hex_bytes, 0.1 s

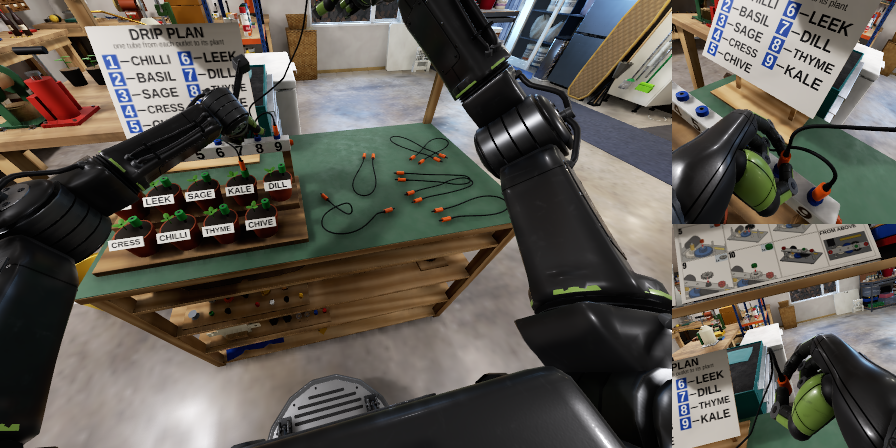R -39 46 639, -74 54 41, 27 -32 91, 2, tips 18 34 106, 19 56 108, 7 45 63, -10 43 56, -22 41 51. L -223 296 616, 36 68 64, 88 -3 -47, 2, tips 18 -34 106, 20 -56 109, 7 -45 62, -10 -43 56, -22 -42 50. Base. Camera 493, 0 74 67, 100 0 0

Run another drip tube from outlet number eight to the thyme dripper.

800800800800800800FFC800800800800800800800800800800800800800800800800800800800800800FFF800800800800800800800800800800800800800800800800800800
